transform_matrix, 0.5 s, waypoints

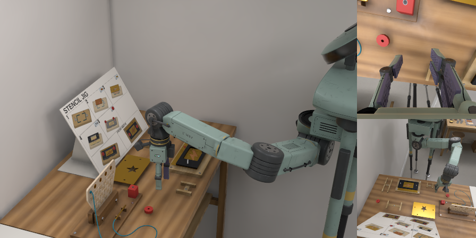R 641 333 80, 0 -1 -100, 35 -94 0, 54. Base. Camera -104 1495 1048, 44 -76 -47, -86 -51 1
matrix: 0.937 0.350 -0.005 0.641 0.350 -0.937 -0.006 0.333 -0.006 0.004 -1.000 0.080; gripper: 0.054
base: 0.000 0.000 0.000

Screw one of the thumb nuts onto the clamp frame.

matrix: 0.628 0.778 -0.004 0.633 0.778 -0.628 0.001 0.417 -0.002 -0.004 -1.000 0.079
